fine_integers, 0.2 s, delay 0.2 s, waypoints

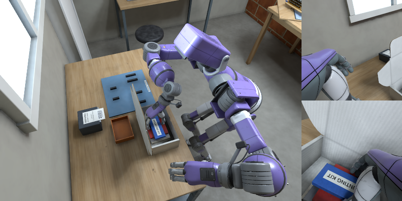R 455 159 57, -2 21 -98, 99 12 1, 65, tips 15 7 124, 21 87 126, 4 88 125, -12 87 121. L 428 480 298, 19 -40 -90, -96 11 -26, 66, tips 15 -7 125, 21 -87 125, 4 -87 125, -12 -88 122. Base. Camera 569 674 938, -11 -61 -79, -98 20 -2
45541,15865,5702,-19830,-22289,-2152,6545,1491,673,12437,2071,8680,12555,436,8757,12507,-1229,8730,12143,42793,47991,29844,19037,-22554,6697,6582,1497,-652,12467,2085,-8743,12541,415,-8726,12523,-1230,-8803,12156,0,0,0

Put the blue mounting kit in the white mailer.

45537,15865,6106,-19690,-22332,-2050,6762,1491,688,12420,2066,8701,12554,409,9089,12580,-1224,8749,12138,42794,47991,30347,19080,-22603,6586,6500,1514,-645,12389,2081,-8762,12540,417,-8724,12515,-1235,-8867,12157,32,-5,4
